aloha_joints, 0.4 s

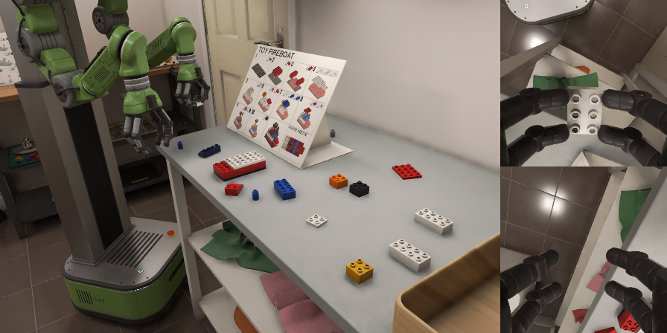R joints 17 -18 49 90 112 157 25, 435 -305 92, 8 -3 -100, 35 94 0, 44, tips 18 -30 147, 18 29 147, -18 29 146, -18 -30 147. L joints -19 -37 57 96 119 149 32, 362 106 70, 5 -2 -100, 26 97 -1, 26, tips 18 22 130, 18 -20 130, -18 -20 130, -18 21 130. Torso joints 712. Base. Camera 986 -1111 469, -30 85 -44, 95 30 -7
[-0.325, -0.637, 1.000, 1.669, 2.070, 2.608, 0.564, 0.20, 0.018, 0.022, 0.130, 0.018, -0.020, 0.130, -0.018, -0.020, 0.130, -0.018, 0.021, 0.130, 0.302, -0.308, 0.862, 1.564, 1.953, 2.743, 0.443, 0.35, 0.018, -0.030, 0.147, 0.018, 0.029, 0.147, -0.018, 0.029, 0.146, -0.018, -0.030, 0.147, 0.712, 0.000, 0.000, 0.000]

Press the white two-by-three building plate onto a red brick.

[-0.324, -0.635, 1.000, 1.667, 2.070, 2.608, 0.564, 0.09, 0.018, 0.019, 0.129, 0.018, -0.014, 0.126, -0.018, -0.013, 0.127, -0.018, 0.013, 0.126, 0.302, -0.305, 0.860, 1.562, 1.953, 2.742, 0.444, 0.35, 0.018, -0.031, 0.147, 0.018, 0.030, 0.147, -0.018, 0.030, 0.146, -0.018, -0.030, 0.147, 0.712, -0.001, -0.078, 0.182]
